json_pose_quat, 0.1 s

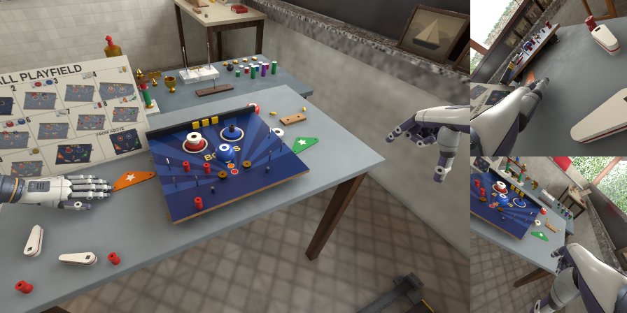R 381 -446 1008, 0 0 -100, 99 10 0, 72, tips 15 -12 123, 15 106 123, 6 43 75, -10 40 66, -21 39 59. L 584 338 774, 14 -12 -98, -16 98 -14, 31, tips 55 -104 75, 27 -144 96, 4 -154 101, -18 -145 97, -40 -123 85. Base. Head -13 44. Camera 128 -19 1334, 70 -16 -69, -22 -98 0
{"right": {"position": [0.381, -0.446, 1.008], "rotation": [0.001, -0.670, -0.742, -0.002], "gripper": 0.072, "thumb": [0.015, -0.012, 0.123], "index": [0.015, 0.106, 0.123], "middle": [0.006, 0.043, 0.075], "ring": [-0.010, 0.040, 0.066], "little": [-0.021, 0.039, 0.059]}, "left": {"position": [0.584, 0.338, 0.774], "rotation": [0.066, -0.085, 0.992, -0.066], "gripper": 0.031, "thumb": [0.055, -0.104, 0.075], "index": [0.027, -0.144, 0.096], "middle": [0.004, -0.154, 0.101], "ring": [-0.018, -0.145, 0.097], "little": [-0.040, -0.123, 0.085]}, "base": [0.000, 0.000, 0.000], "head": [-0.221, 0.769]}

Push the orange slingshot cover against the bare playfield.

{"right": {"position": [0.383, -0.445, 1.007], "thumb": [0.015, -0.013, 0.123], "index": [0.015, 0.107, 0.123], "middle": [0.006, 0.043, 0.074], "little": [-0.021, 0.039, 0.060]}, "left": {"position": [0.583, 0.339, 0.780], "rotation": [0.063, -0.085, 0.993, -0.061], "gripper": 0.022, "index": [0.027, -0.143, 0.097], "middle": [0.006, -0.138, 0.116], "ring": [-0.018, -0.145, 0.098], "little": [-0.040, -0.123, 0.086]}, "base": [0.000, 0.000, -0.001]}
